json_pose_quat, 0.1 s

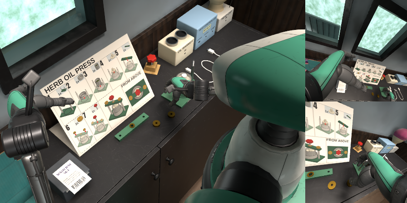R 386 -417 114, 34 6 -94, 59 -80 16, 48, tips 15 15 125, 24 78 125, 7 79 125, -10 40 66, -21 39 59. L 495 65 545, 1 -84 -55, -100 -5 6, 96, tips 15 12 123, 21 -106 124, 4 -106 125, -13 -107 122, -28 -104 102. Base. Camera 33 458 1150, 29 -60 -75, -90 -44 0
{"right": {"position": [0.386, -0.417, 0.114], "rotation": [0.025, 0.932, 0.319, 0.173], "gripper": 0.048, "thumb": [0.015, 0.015, 0.125], "index": [0.024, 0.078, 0.125], "middle": [0.007, 0.079, 0.125], "ring": [-0.010, 0.040, 0.066], "little": [-0.021, 0.039, 0.059]}, "left": {"position": [0.495, 0.065, 0.545], "rotation": [0.346, 0.647, -0.596, 0.326], "gripper": 0.096, "thumb": [0.015, 0.012, 0.123], "index": [0.021, -0.106, 0.124], "middle": [0.004, -0.106, 0.125], "ring": [-0.013, -0.107, 0.122], "little": [-0.028, -0.104, 0.102]}, "base": [0.000, 0.000, 0.000]}

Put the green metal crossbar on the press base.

{"right": {"position": [0.412, -0.386, 0.102], "rotation": [0.025, 0.909, 0.392, 0.137], "middle": [0.007, 0.078, 0.126], "ring": [-0.010, 0.041, 0.066]}, "left": {"position": [0.495, 0.065, 0.544]}}
